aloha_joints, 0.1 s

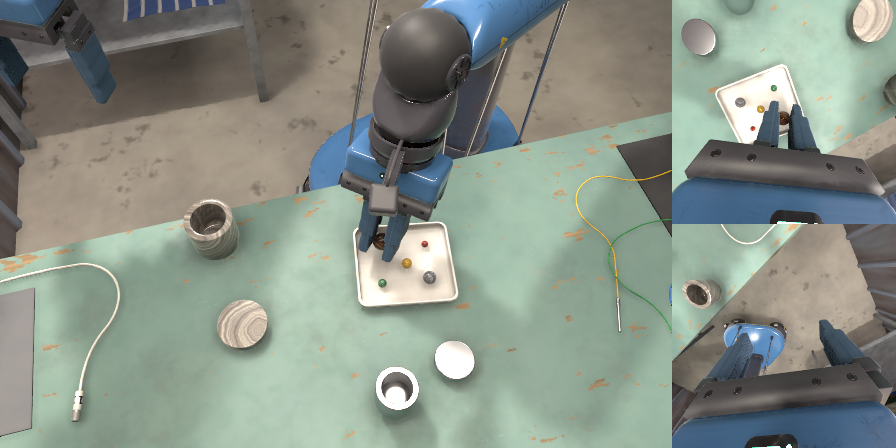R joints 1 29 82 0 -111 163, 598 -224 165, 1 0 -100, 28 -96 0, 94. L joints -13 6 90 -6 -78 -162, 536 130 38, 32 3 -95, 7 -100 -1, 17. Torso joints 796. Camera 804 256 596, -41 -28 -87, -52 85 -3
[-0.235, 0.106, 1.572, -0.105, -1.367, -2.831, 0.18, 0.017, 0.500, 1.439, 0.001, -1.933, 2.838, 1.00, 0.796]

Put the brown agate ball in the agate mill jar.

[-0.253, 0.121, 1.658, -0.106, -1.469, -2.832, 0.01, 0.017, 0.501, 1.438, 0.001, -1.933, 2.838, 1.00, 0.796]
